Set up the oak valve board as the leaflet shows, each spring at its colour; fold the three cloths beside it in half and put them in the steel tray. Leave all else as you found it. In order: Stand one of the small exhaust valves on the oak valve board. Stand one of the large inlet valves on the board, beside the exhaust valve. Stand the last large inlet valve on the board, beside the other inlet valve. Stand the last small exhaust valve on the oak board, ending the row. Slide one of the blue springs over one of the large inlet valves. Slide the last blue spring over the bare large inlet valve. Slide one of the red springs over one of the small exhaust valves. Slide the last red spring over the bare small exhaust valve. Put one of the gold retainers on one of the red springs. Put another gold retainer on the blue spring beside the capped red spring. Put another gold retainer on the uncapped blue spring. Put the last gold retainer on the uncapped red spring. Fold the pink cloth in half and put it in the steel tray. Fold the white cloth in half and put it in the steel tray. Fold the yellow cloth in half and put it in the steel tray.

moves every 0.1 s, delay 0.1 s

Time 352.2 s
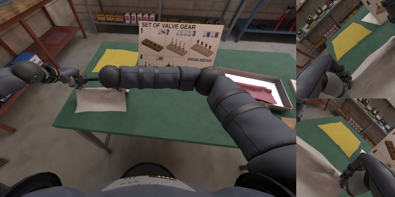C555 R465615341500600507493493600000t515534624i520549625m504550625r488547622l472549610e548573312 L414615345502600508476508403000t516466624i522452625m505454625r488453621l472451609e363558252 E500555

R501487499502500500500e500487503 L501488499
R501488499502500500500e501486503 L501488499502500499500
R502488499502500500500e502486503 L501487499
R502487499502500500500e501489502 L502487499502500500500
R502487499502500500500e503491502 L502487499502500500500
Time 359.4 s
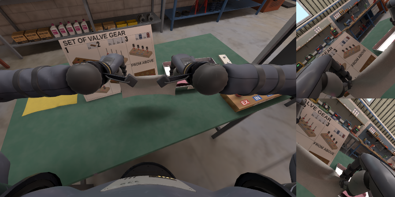C555 R524588335494593537486462592000t515534624i520549625m504549625r488547622l472549610e612557292 L473588336506593537485538409000t516466624i522452625m505454625r488453621l472451609e386563291 E500555

B512499458
L499499499 B508499472
R499499499 B505500485
R497499499 L497499498
hold
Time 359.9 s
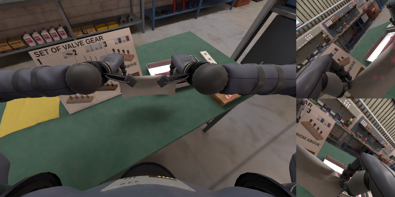C555 R524588336494593537486462592000t515534624i520549625m504549625r488547622l472549610e611557293 L473588335506593537485538409000t516466624i522452625m505454625r488453621l472451609e385563291 E500555

hold
L501500500
hold
hold
hold
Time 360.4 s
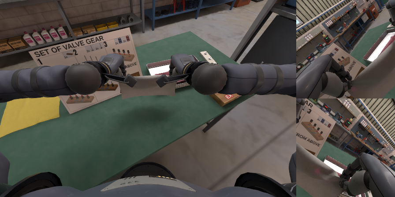C555 R524588336494593537486462592000t515534624i520549625m504549625r488547622l472549610e611557293 L473588335506593537485538409000t516466624i522452625m505454625r488453621l472451609e385563291 E500555

hold
hold
hold
hold
hold
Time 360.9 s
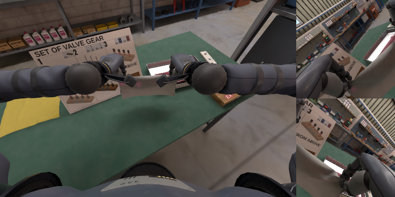C555 R524588336494593537486462592000t515534624i520549625m504549625r488547622l472549610e611557293 L473588336507593537485538409000t516466624i522452625m505454625r488453621l472451609e385563291 E500555

hold
hold
hold
R503500503 L503500502
R507500506500499500500 L507499504500499500500
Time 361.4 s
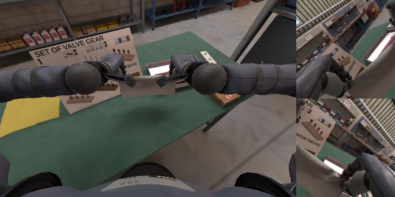C555 R524588337494593537485462591000t515534624i520549625m504549625r488547622l472549610e612557293 L474588336506593537486538409000t516466624i522452625m505454625r488453621l472451609e386563291 E500555

R511500509500498500500 L512499505501498500500
R515499512501497501500 L516499507501497500500
R517499514501497501500 L518499509500497500500
R518499515501497500500 L519498510501497500500
R518499516501496500500 L519498510501496500500
